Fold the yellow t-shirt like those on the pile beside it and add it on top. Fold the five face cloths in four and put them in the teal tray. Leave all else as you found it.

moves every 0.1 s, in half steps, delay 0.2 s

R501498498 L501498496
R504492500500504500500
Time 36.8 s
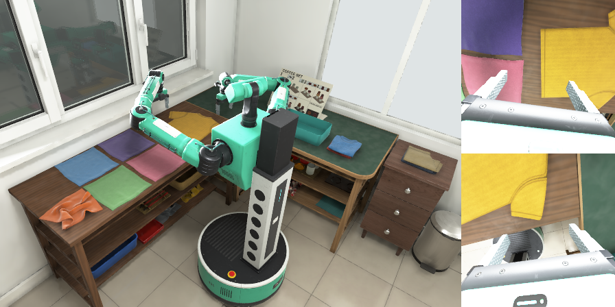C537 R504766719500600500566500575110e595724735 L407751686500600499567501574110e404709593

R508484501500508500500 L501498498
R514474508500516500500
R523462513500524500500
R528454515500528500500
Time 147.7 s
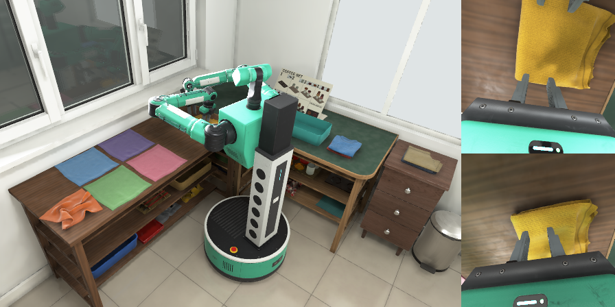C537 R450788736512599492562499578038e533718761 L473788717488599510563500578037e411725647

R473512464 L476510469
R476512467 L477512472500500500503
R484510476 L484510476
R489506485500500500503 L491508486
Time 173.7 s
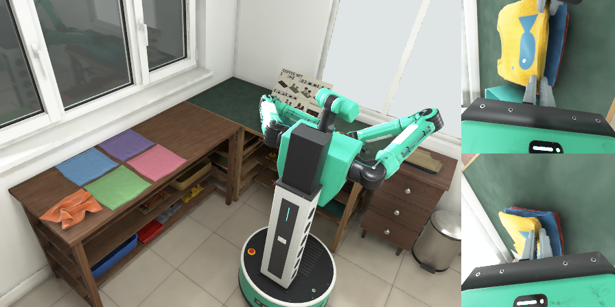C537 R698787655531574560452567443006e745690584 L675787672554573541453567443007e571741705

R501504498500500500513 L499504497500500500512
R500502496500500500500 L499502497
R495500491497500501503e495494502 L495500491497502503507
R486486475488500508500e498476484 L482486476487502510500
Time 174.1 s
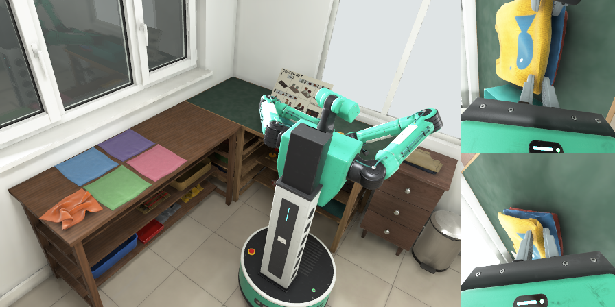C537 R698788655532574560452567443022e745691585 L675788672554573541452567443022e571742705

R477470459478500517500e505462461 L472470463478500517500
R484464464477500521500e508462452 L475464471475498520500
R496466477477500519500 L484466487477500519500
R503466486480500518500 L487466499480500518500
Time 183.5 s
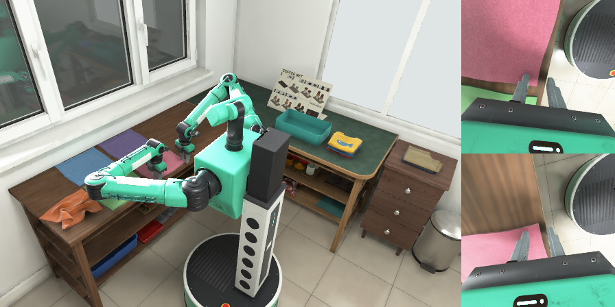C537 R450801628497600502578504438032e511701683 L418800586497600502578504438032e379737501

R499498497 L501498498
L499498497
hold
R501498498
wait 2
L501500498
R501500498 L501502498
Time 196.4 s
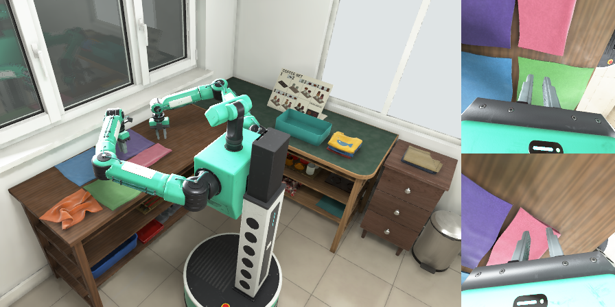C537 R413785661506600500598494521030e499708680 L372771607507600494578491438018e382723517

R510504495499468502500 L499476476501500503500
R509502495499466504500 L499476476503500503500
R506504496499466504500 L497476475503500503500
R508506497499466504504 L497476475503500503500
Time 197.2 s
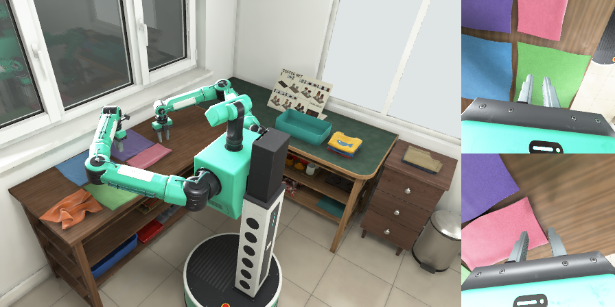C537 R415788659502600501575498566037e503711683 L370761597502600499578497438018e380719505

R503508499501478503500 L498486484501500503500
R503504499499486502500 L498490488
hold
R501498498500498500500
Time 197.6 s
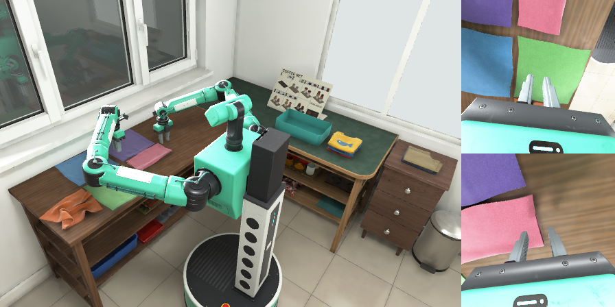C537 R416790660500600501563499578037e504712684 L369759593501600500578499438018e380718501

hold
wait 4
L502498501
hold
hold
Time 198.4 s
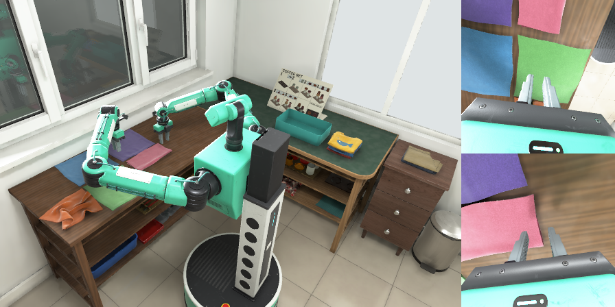C537 R416790659500600501562499578037e504712683 L369759593501600500578499438018e380718501

hold
R497504497497498503506
R492510493493496506517
R491518490487494510500
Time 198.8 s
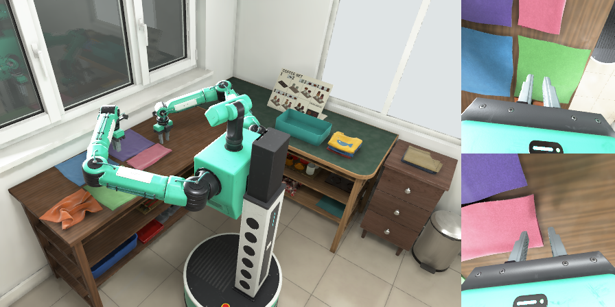C537 R415790659499600500562500579043e504713684 L369759594501600500578499438018e380718502

R490526487485492511500
R495532491488494508500e500524504
R497532497e494516500
R501526498e492516499
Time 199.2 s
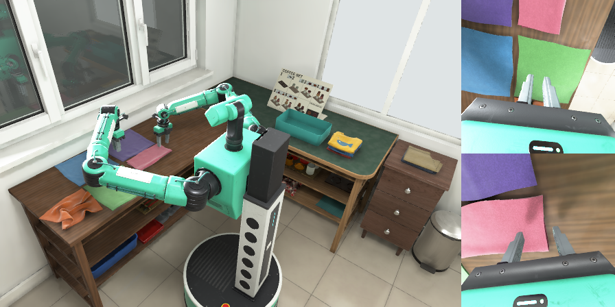C537 R413796657493599490557512581054e505718685 L369759594501600500578499438018e380718502

R501518496
R503508499
hold
hold
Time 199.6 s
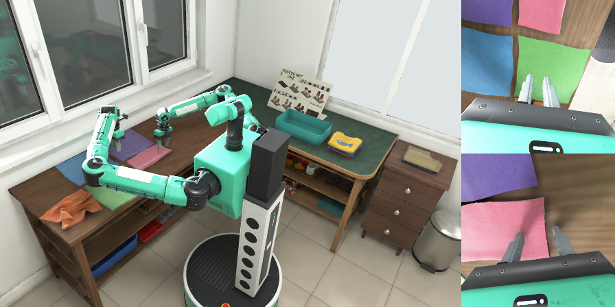C537 R413800657493599490557512581054e505720685 L369759594501600500578499438018e380718501

hold
R501500498
R501502498
R501504498
R503504499
R503504499
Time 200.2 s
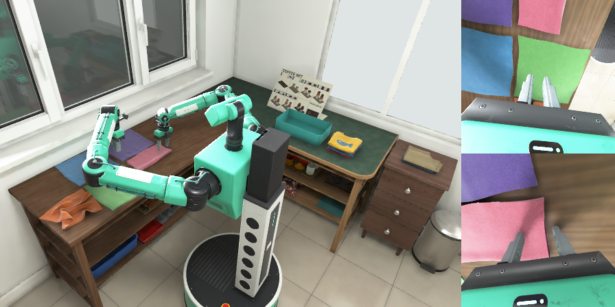C537 R413801657493599490557512581054e505720685 L369759594501600500578499438018e380718501

R501506498
R501506498
R501508498
R501506498500500500496
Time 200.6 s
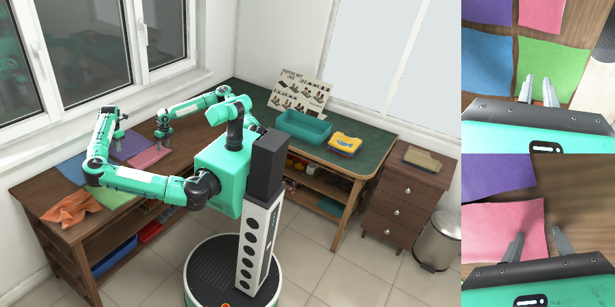C537 R413802657493599490557512581054e504721685 L369758593501600500578499438018e380718502

R500506496
R497506492497500501494
R497504492
R497504492499500502494
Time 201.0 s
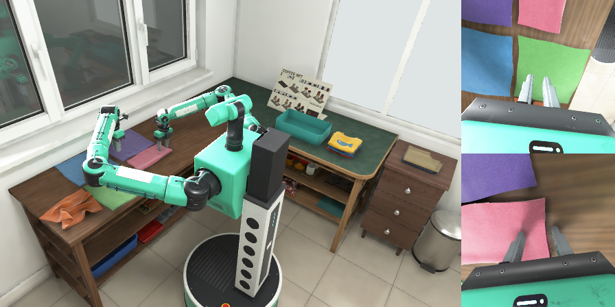C537 R413802657493599491557512581045e504721685 L369759594501600500578499438018e380718502

R495504490
R495504491499500502495
R495504490
R497504492500500500495
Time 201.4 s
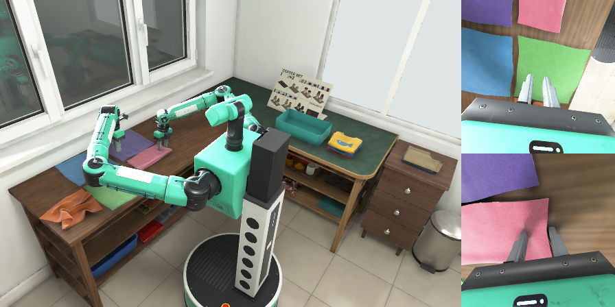C537 R412802656493599490558512581035e503721685 L369759594501600500578499438018e380718502

R497504492
R497502492500500500495
R497504492
R498504493500500500495
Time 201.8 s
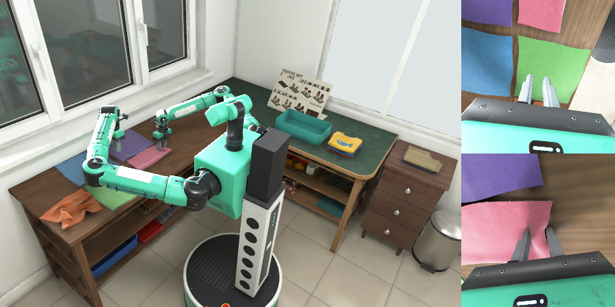C537 R411802655493599490558512581025e502721684 L369759593501600500578499438018e380718502

R498504493
R498506493500500500495
R498506493
R498504493500500500493
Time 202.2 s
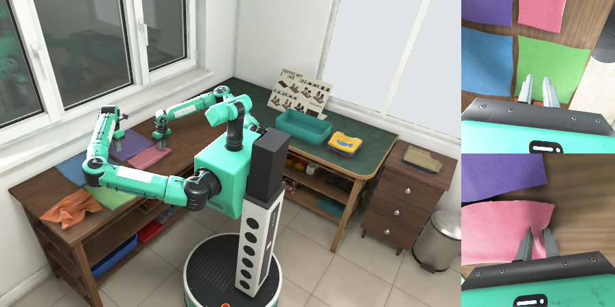C537 R410802654492599490558513581017e502721684 L369758593501600500578499438018e380718502

R497504492
R497506492500500500495
R497504492
R498504495500500500494
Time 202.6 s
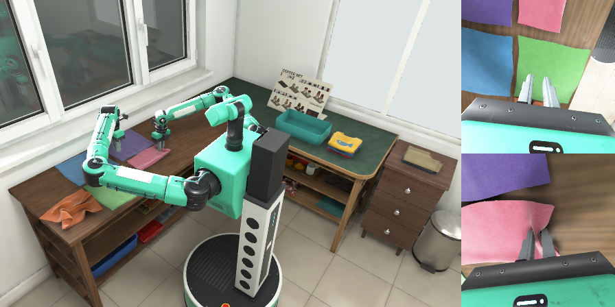C537 R410802653492599490558513581011e501721684 L369758594501600500578499438018e380718502

R498504495500500500494
hold
R500504496
hold
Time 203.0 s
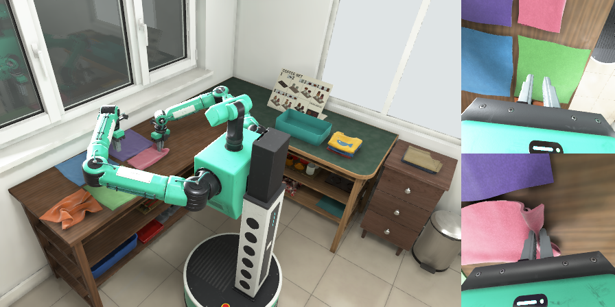C537 R409802652492599490558513581008e500721683 L369758594501600500578499438018e380718502

hold
R500496496 L500498489
R500488496500498500500 L497498480e499496487
R497474492 L495498468e498498471
R494462489 L493498457e498502463
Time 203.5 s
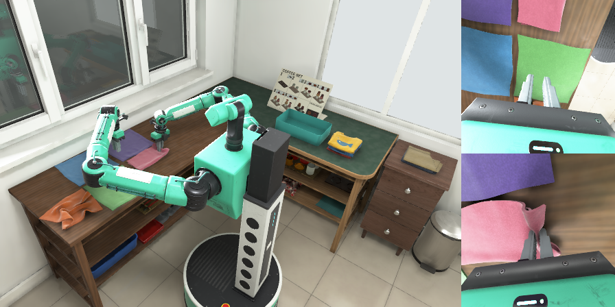C537 R409801652493599490557512581008e500721683 L368759592501600500578499438018e380718499

R493456484503500497500 L492498450
R491456484507500494500 L492498450
R486456480509500493500 L492498450
R484458474512500492500 L492498450
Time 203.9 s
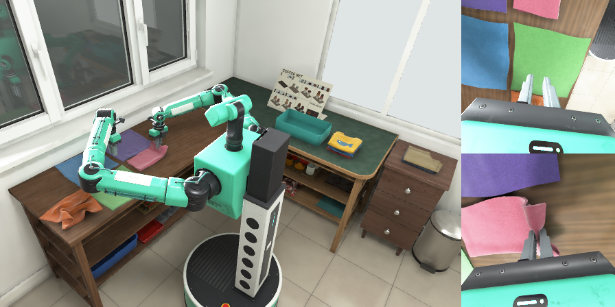C537 R407792649495600492557509581008e498716681 L366758582500600500578499438018e379718490

R483462472514500491500 L493498452
R483470472517500489500 L492498454
R482478469518498488500 L492496454499500502500
R478482468518500486500 L493496457e505500461
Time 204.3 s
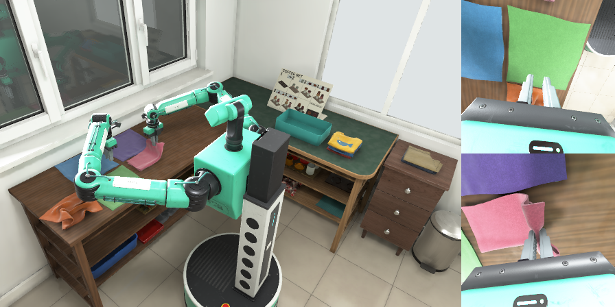C537 R403785643502600503558497582007e489710674 L364758572501600500578499438018e379719480

R479486466520500486500 L495496459e506498464
R479490466520500488500 L495498459500500500500
R480498469518500488500 L494498461
R481504471518500486500 L495496464
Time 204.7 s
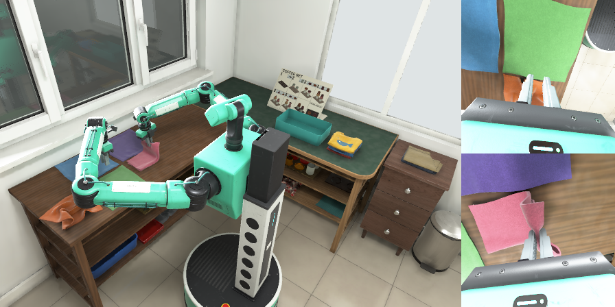C537 R398782636512598517556480580007e477707662 L362758562500600500578500438018e381719472

R482512469518500486500 L497498464
R482516469520500488500 L496498466
R483518472520500488500 L495496470
R482522474518500488500 L496496473
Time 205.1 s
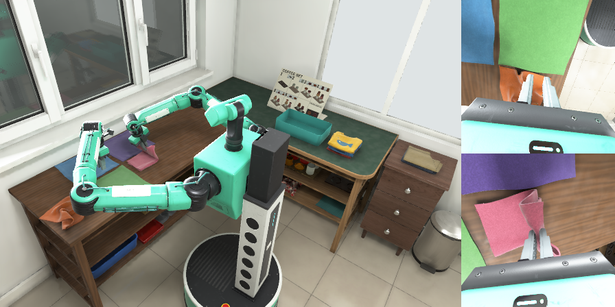C537 R394785629522593530554463576007e465708649 L360758554500600500578500438018e382720465

R482528474518500488500 L499498474
R482530474517498489500 L499498476
R488532476514498491500 L499496480
R490530481511500494500 L500496485
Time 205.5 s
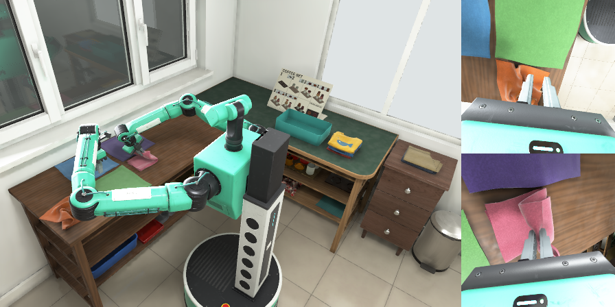C537 R389791624530586541549449571007e456715635 L359758548500600500578500438018e383721460

R494524489509500495500 L500498489
R497516492 L500498494
R501508496503500499500 L503498497
hold
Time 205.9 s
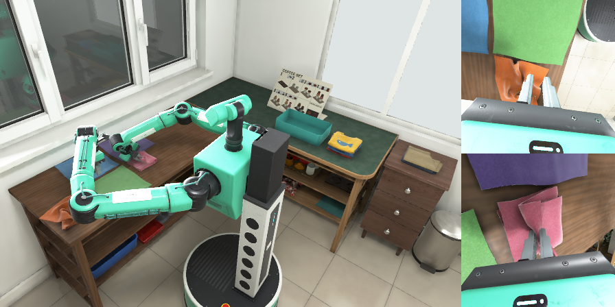C537 R387796620533582546547443567007e452721627 L358758546500600500578500438018e384722457

hold
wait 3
R506498502 L503498503
hold
hold
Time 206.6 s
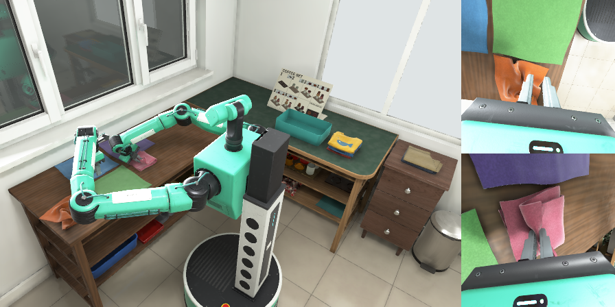C537 R387797620533582547547442567007e452721627 L358758546500600500578500438018e384722457

R502498501 L503496499502500501500
hold
hold
R503498499500500500505 L504498501
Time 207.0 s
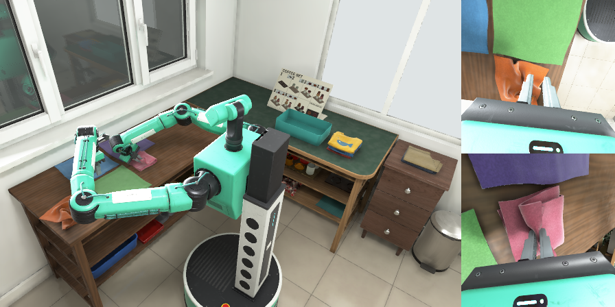C537 R387797620533582547547443567007e452721627 L358758546500600501578501438018e384722457

R500498496500500500508
R498498495
R500498496500500500515
R500498496
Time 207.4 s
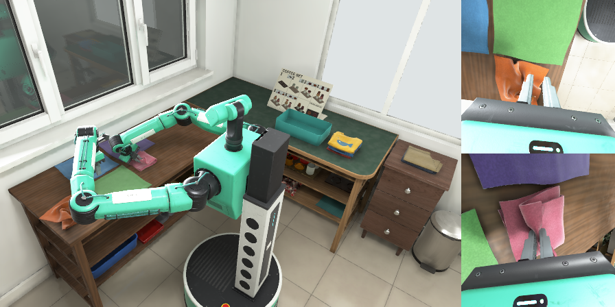C537 R387797620533582547547443567007e451721626 L358758546500600501578501438018e384722457

R498498495499500502500
R494498489493500506500e498498493
R490498481487500510500 Le499496502
R487496478482500514500
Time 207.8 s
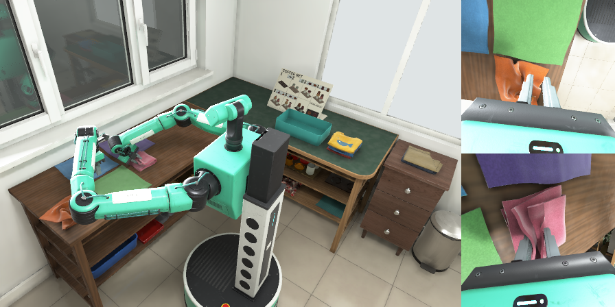C537 R385797618532583545548445568022e451721625 L358758546500600501578501438018e384722457

R485496477479500515500
R485498477479500515500
R484496474479500515500
R488490480479500515500
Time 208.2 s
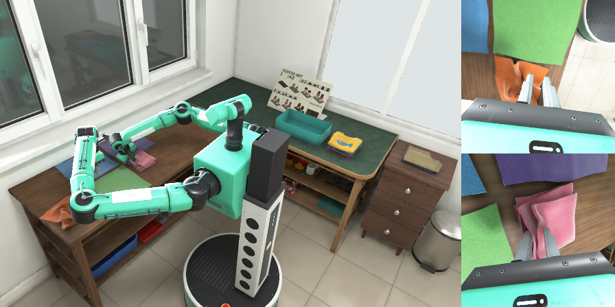C537 R382796613524591534552458574022e453719629 L358758546500600501578501438018e384721457

R494480487479500515500
R498466493479500515500
R498456493480500514500
R500456496483500511500
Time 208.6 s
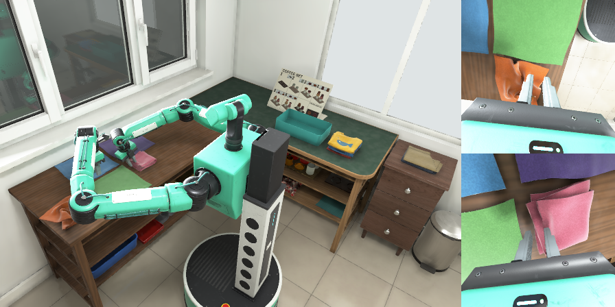C537 R379794610513597519556476579022e456716637 L358758546500600501578501438018e384721457

R502464501488500508500
R508468507491500507500
R512470513491500505503
R517472522491500505500
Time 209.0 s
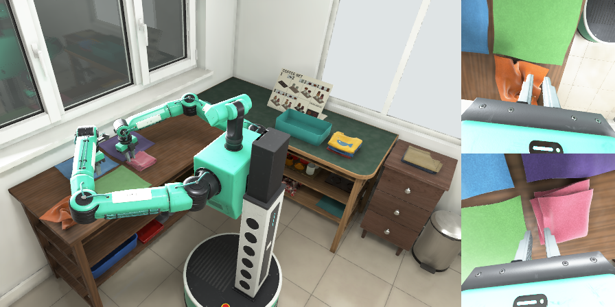C537 R379785609505600508557491581022e461713644 L358758546500600501578501438018e384721457

R522474526494500504500
R523476528494500504500
R523480528494500504500
R520486525495500502500
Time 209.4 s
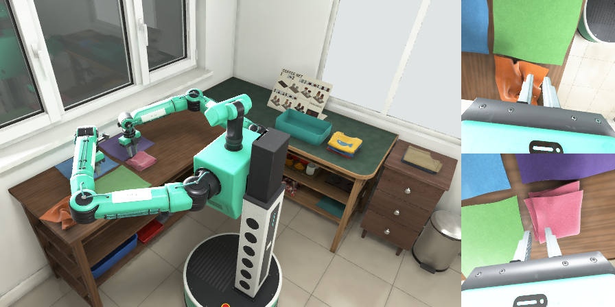C537 R383780614502600503558496582025e467710652 L358758546500600501578501438018e384721457

R514492518497500501500
R507496509
hold
hold
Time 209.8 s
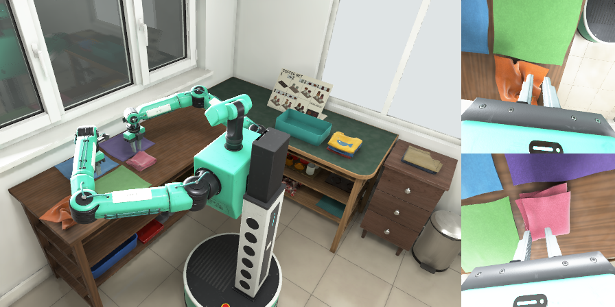C537 R386777619500600500558500582025e471709657 L358758546500600501578501438018e384721457

R508500507499502502500
R515504517497502503506
R521510528497502503500
R525518534497502503511
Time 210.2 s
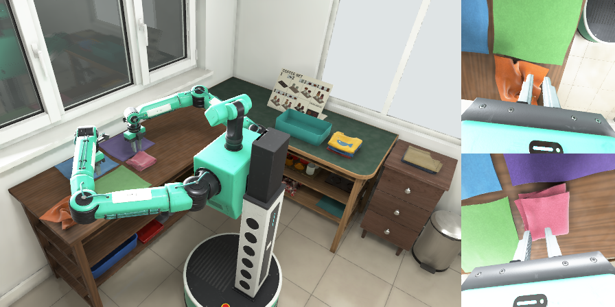C537 R386778619500600500558500581025e472709659 L358758546500600501578501438018e384721457

R525522535495504502500
R525526534495504502504
R524530531496504505500e526514527
R524534527496504505504
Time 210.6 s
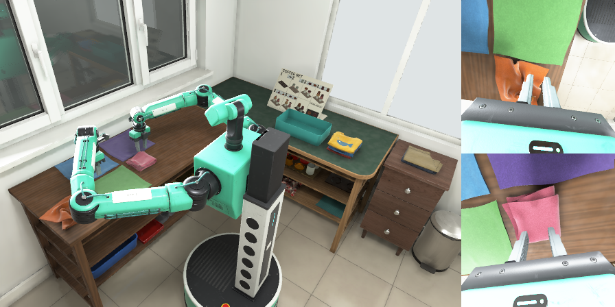C537 R391782626498600497560504580040e479712666 L358758546500600501578501438018e384721457

R523536524493502506500
R522540521491502507500
R516540515491502505500
R509540506494500504500
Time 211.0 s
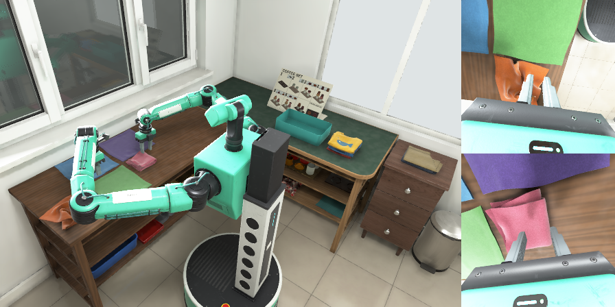C537 R396790632493600493561510578044e485716673 L358758546500600501578501438018e384721457

R504530501
R503520499500500500503
R503508499
hold
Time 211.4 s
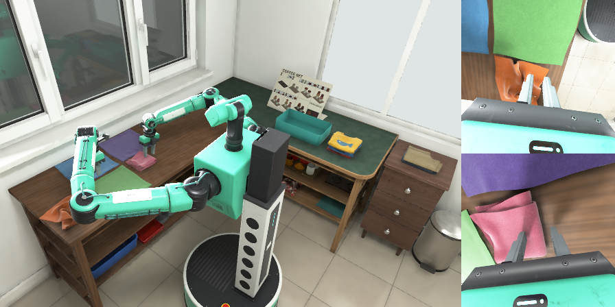C537 R397798633491599489561514578044e486721675 L358758546500600501578501438018e384721457

R502498501
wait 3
R502500501
R502502501
R502504501
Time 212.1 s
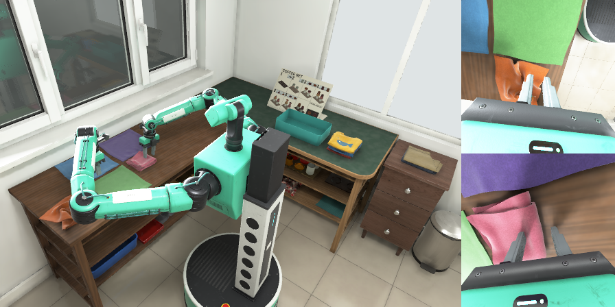C537 R397799633491599489562514578047e486721674 L358758546500600501578501438018e384721457

R503506499
R503506499
R504506501
R504506501
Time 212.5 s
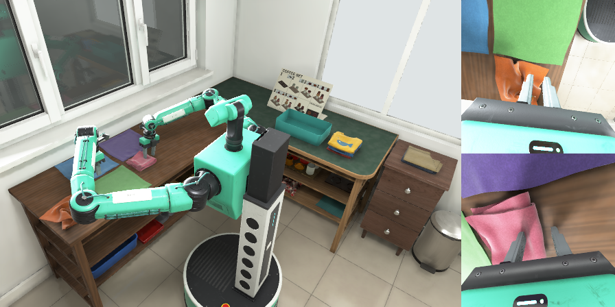C537 R397800633491599489562514578047e486722674 L358758546500600501578501438018e384721457

R502506501
R501504498500500500494
R501502498
R499502497500500500494
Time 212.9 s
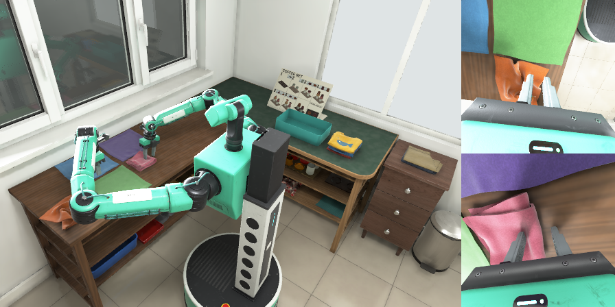C537 R397801633491599489562514578047e486722674 L358758546500600501578501438018e384721457

R500502496
R500504496500500500495
R498504495
R498504495500500500495 L502498501
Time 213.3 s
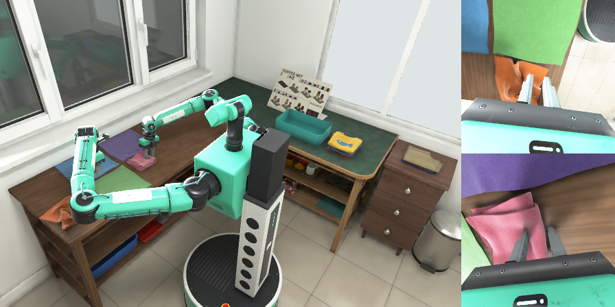C537 R396801632491599488561515577031e485723674 L358758546500600501578501438018e384721457

R498504495
R500506496503500499495
R498504493
R498504495500500500495
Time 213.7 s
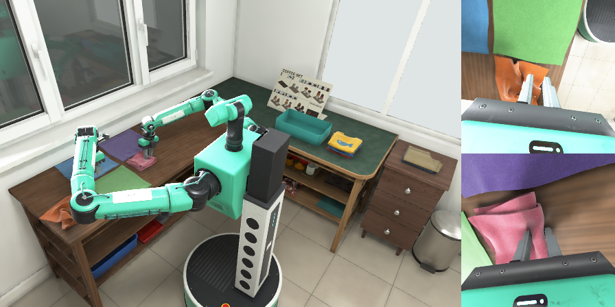C537 R395801632491599488561515577021e484723673 L358758546500600501578501438018e384721457

R498506495
R498506495500500500493
R498504493
R498506493500500500493
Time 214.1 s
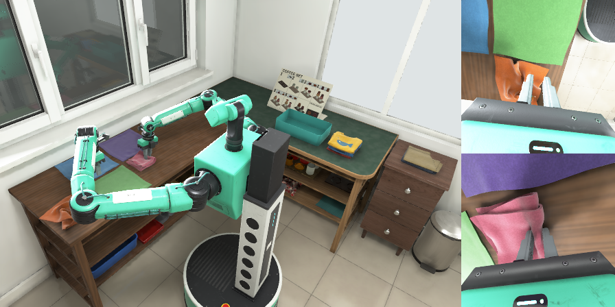C537 R395801631491599489562515577014e483723673 L358758546500600501578501438018e384721457

R498504493
R498504495500500500495
R498506495500500500495
R500506496500500500495
